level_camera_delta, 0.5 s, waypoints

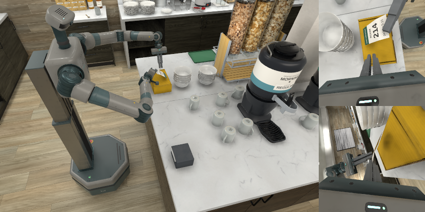R -31 945 1382, 31 24 92, -41 91 -10, 0. L 12 970 1484, 11 94 -31, -97 3 -24, 7. Base. Camera 1110, 0 70 71, 100 0 0

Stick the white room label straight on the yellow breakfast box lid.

R501502518500502500499 L500500500500500500502 B500499500
